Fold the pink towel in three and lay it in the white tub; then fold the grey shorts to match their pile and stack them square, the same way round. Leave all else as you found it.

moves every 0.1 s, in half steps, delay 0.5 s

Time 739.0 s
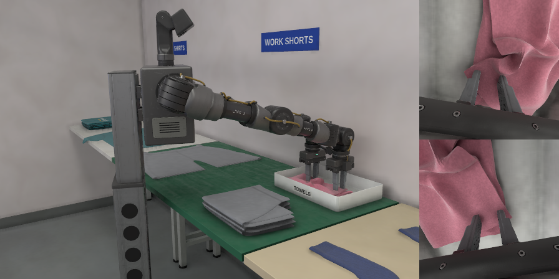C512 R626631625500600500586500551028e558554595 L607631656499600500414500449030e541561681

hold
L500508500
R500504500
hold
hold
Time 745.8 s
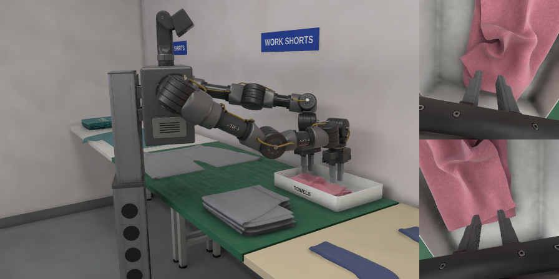C512 R622622620503600502586496551029e551573590 L602622657503600501414503450025e546541677

Le505480516
Le505478516
R500500500500500500505 L500498500500500500505e503472516
R494496494 L490496499e506474532
R487492485502500498504 L476492503502500498507e505472554
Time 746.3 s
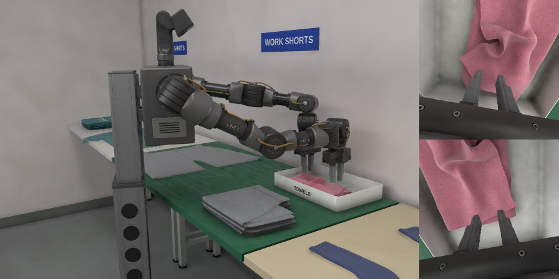C512 R622622620503600502586496551029e551573590 L602622656503600502414503450025e546539678

R479492479502500496500 L464490504502500496500e508472567
R475496477 L458492500e505472556
R473500476 L458496498500500498500
R471504474 L458502496500500498503
R473504474500500500500 L462504496
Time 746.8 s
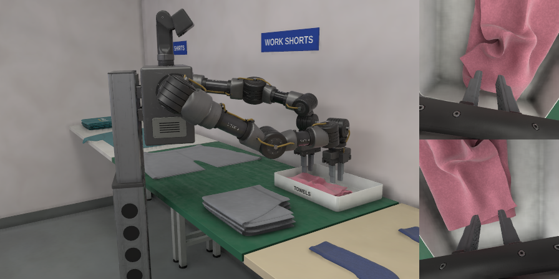C512 R621621619503600502586496551034e550575590 L601622656503600502414503449032e548533684

R473506476500500498503 L464506496
R475506481 L468506496
R477506483 L470504494502500500500e498492508
R485504487 L480504497e500492502
L490502497500500500504e502492500
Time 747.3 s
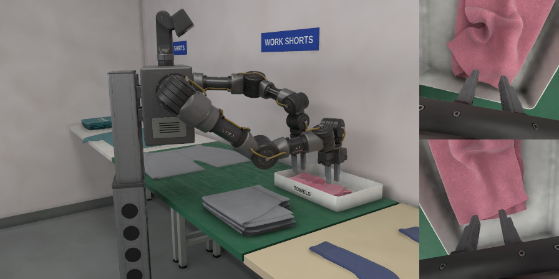C512 R615621614505600503586494551033e543584591 L591621656506600503414506449035e548529696

Le500496502
hold
L500498502500500500497
L500500500
hold
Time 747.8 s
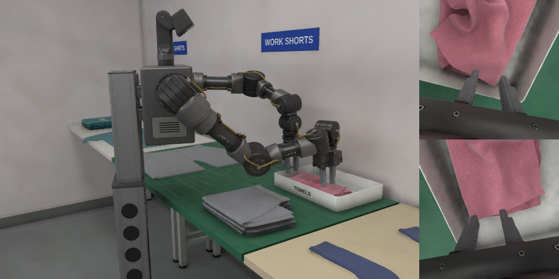C512 R610622610506600503586493551036e538589591 L585622656506600504414507449035e548529698

hold
hold
hold
hold
R498496500 L500496500
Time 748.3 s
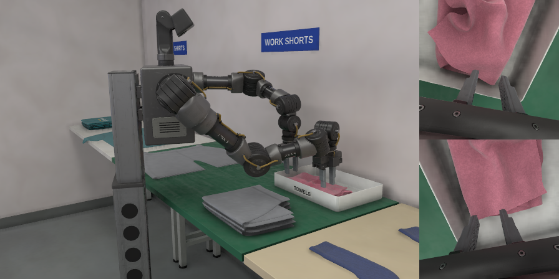C512 R610622610506600503586493551036e538589591 L585622655506600503414507449036e548528698

R498488500e500488502 L500488500e500492500
R500476500e500476500 L500474500e500478500
R500462500e500462500 L498462500e500464500
R500452500e500456502 L498452500e500454500
R498444500e502452504 L500444500e500448500
R500444500e502452504 L500446500e500450500
R500448500e500452502 L500450500e500452500
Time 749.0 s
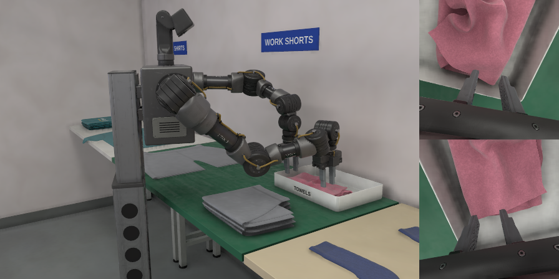C512 R610621610506600503586493550036e538587592 L585621655506600503414507449036e548526698

R500454500e500454500 L500454500e500454500
R500458500e500454498 L500456500e500456498
R500456500e500454500 L500454500e500456498
R500454500e500454500 L498454500e500454500
R498454500e500454500 L500454500e500454500
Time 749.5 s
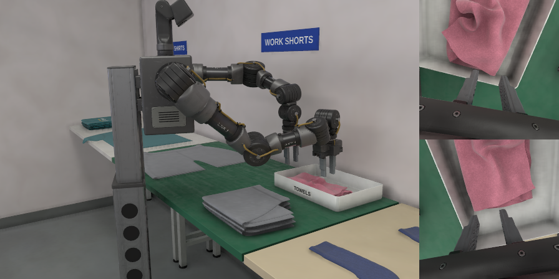C512 R610609610506600503586493551036e539576592 L585609655506600503414507449036e548515699

R498454500e498454500 L500454500e500454498
R498454500e500454500 L500454500e500456498
R500452500e500454500 L498452500e500454500
R500454500e500454500 L500454500e500454500
R500454500e500454500 L500454500e500454498
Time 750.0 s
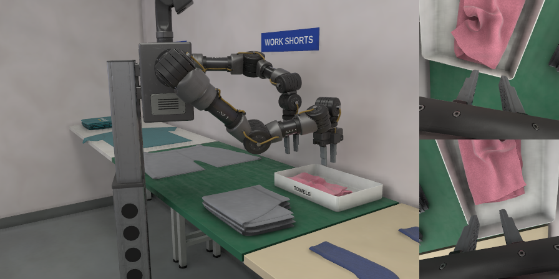C512 R611598610506600503586493551036e539565592 L584598655506600503414507449036e548504699

R500454500e500454500 L500454500e500454498
R500454500e500454500 L498454500e500454500
R500456500e500454498 L500456500e500456500
R500464500e498456494 L500464500e500462498
R500476500e498468494 L500476500e500474496
